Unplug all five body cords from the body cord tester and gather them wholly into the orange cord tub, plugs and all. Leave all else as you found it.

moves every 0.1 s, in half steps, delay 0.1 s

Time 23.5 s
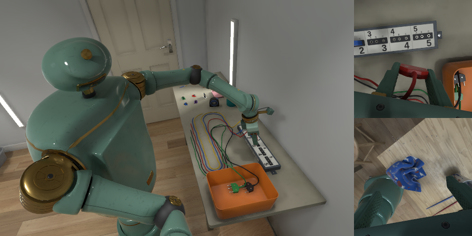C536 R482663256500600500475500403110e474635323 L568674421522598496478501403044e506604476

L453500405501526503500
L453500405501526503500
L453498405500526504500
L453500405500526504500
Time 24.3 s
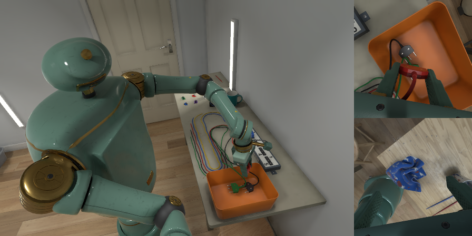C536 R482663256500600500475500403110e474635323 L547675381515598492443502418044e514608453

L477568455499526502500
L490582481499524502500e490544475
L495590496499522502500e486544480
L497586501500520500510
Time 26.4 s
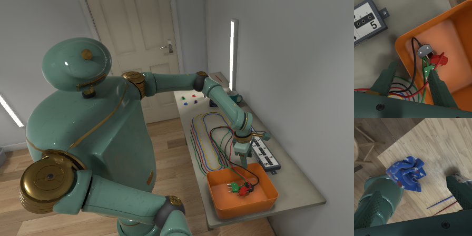C536 R482663256500600500475500403110e474635323 L553677397516598491448501415054e511608464

L538500602499474497500
L538498602500474496500
L538498602500474496500
L537498600499474497500
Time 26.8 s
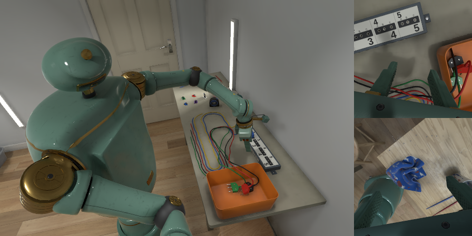C536 R482663256500600500475500403110e474635323 L562677420520598494466501406054e505607477

L538498602499474497500e481488531
L538500602501476498500
L537498600500476496500
L536500602500474496500
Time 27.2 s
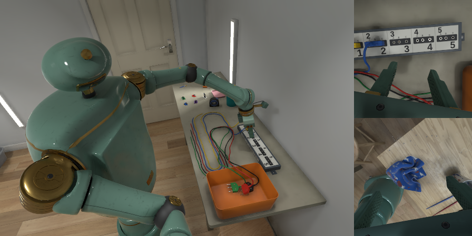C536 R482663256500600500475500403110e474635323 L571677443522597498485501401054e501605484

L535510599500472496500
L534526590500472496500
L523558558499476497500
L510586525501482498500
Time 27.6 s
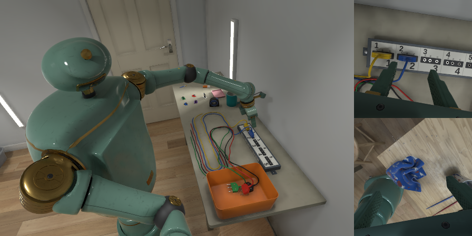C536 R481663256500600500475500403110e474635323 L579681463525597501506500400054e499606486

L503582508501490496500
L500564500501496498500
L498552499501498498500
L499546497
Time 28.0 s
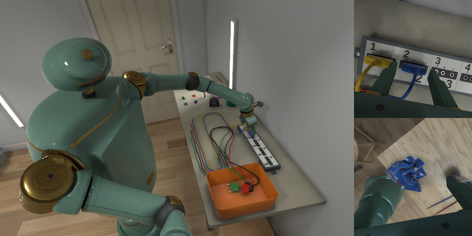C536 R482663256500600500475500403110e474635323 L579698465525597503513500401054e501614480

L499528497
hold
hold
hold
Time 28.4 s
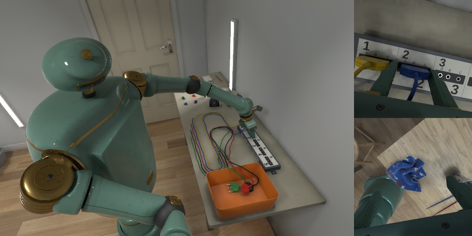C536 R482663256500600500475500403110e474635323 L579703465526597503513500401054e501618477

L500498500500500500460
L500498500500500500460
L499500502502500501460
L499500502500500500490
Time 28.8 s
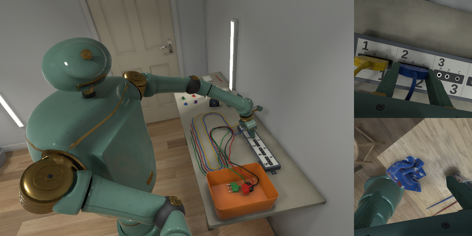C536 R482663256500600500475500403110e474635323 L579703465526597503513500401044e501618477

L499500502500500500490
L499500502500500500490
L499498502
L499492502
L499484502e501484509
L499476502
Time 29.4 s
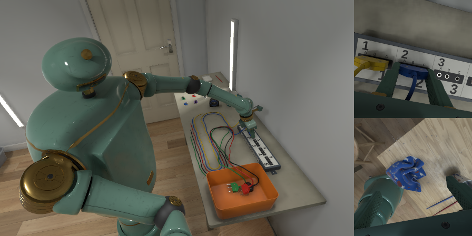C536 R482663256500600500475500403110e474635323 L579703465526597503513499401044e501618477

L499466502
L499456502
L499446502
L497430501502506501500
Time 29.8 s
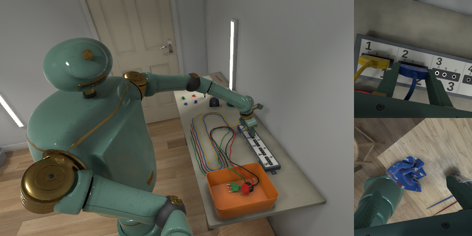C536 R482663256500600500475500403110e474635323 L579698465525597503514499401044e501614480

L498408493501514503500
L492406471501520503500
L484422442500524504500
L478452419500526504500
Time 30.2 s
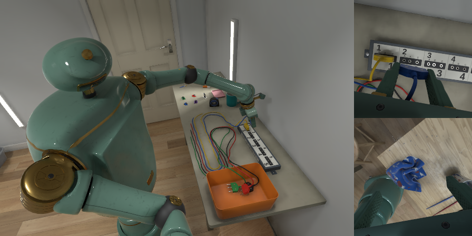C536 R482663256500600500475500403110e474635323 L579681463526597502504501400044e499606486

L474482400500526504500
L473496393500526504500e520496476
L471498392500526504500
L470498394500526504500
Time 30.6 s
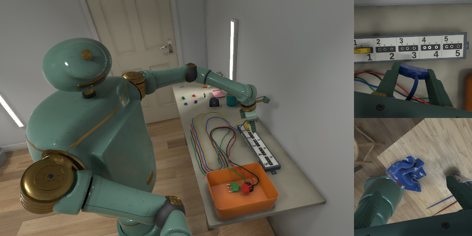C536 R482663256500600500475500403110e474635323 L574674445523597498487502401044e502604484

L470500394501526503500
L470500394499524502500
L470498394501524503500
L470498394500526504500
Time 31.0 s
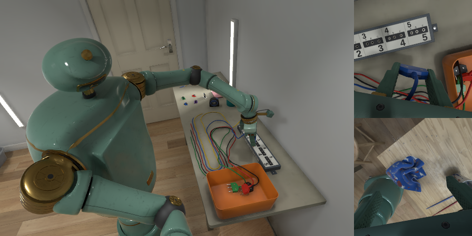C536 R482663256500600500475500403110e474635323 L566674419520598495466502406044e507605475

L470500394500526504500
L470500394501524503500e526498433
L471502397501524503500e520504431
L473518404499528502500e514518430
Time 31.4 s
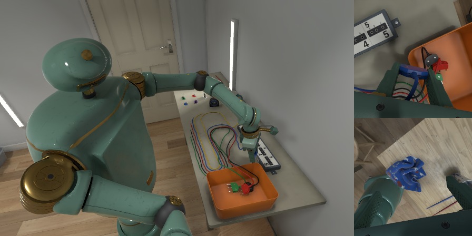C536 R482663256500600500475500403110e474635323 L559675395516598492448502415044e513606461

L476542418499530502500e509528433
L484568447501528503500
L492586476501526503500
L496594494499524502500
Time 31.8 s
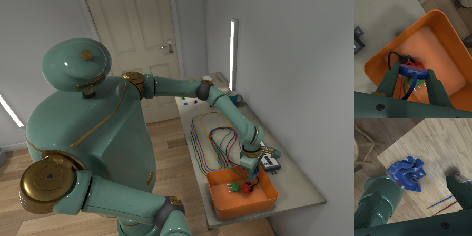C536 R481663256500600500475500403110e474635323 L554684378511599490431501428044e514612446

L497588501499520502510
L499554504500512500500
hold
L500502504
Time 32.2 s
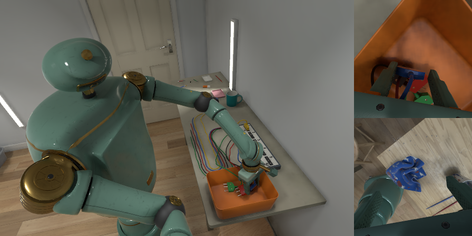C536 R482663256500600500475500403110e474635323 L553701376508599489421500439054e511622440

hold
hold
hold
L500454500500492500500
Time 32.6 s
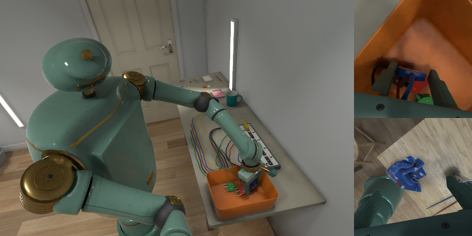C536 R482663256500600500475500403110e474635323 L553701377509599489421500439054e511622441

L499410502499486497500
L502396511499484497500
L506408528500480500500
L514436559501478498500
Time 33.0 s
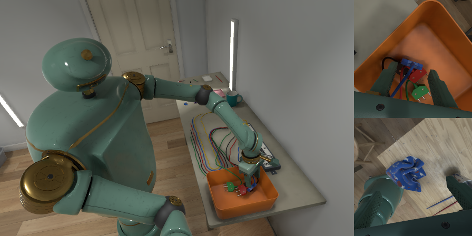C536 R481663256500600500475500403110e474635323 L553686378511599489426501432054e514615446

L518466586499476497500e492470572
L520486600498474499500
L520496604498474499500
L521500602499476497500
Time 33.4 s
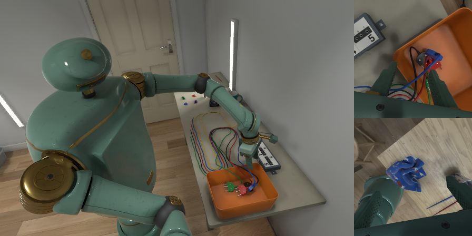C536 R482663256500600500475500403110e474635323 L558677395514599491440501420054e512608461

L521500602501478498500
L519498602501478498500
L521498602499476497500
L521498602499476497500
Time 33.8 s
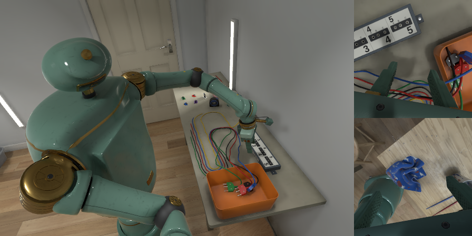C536 R482663256500600500475500403110e474635323 L563677417517598493455501411054e506607475

L521500602500476496500
L521500602500476496500
L521498602499478497500
L521498602501478498500
